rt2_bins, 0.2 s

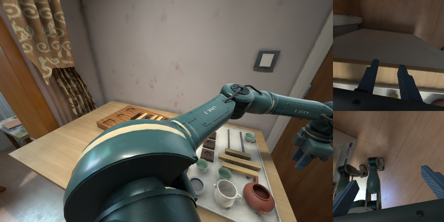R 336 -344 1115, 0 0 -100, 0 -100 0, 110. L 613 266 875, 0 1 -100, -70 -71 -1, 34. Base. Head 75 29. Camera 53 88 1268, 23 85 -48, 96 -27 0

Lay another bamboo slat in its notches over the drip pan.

0 128 128 128 128 128 128 0 128 128 128 128 128 128 176 122 132 130 128 128
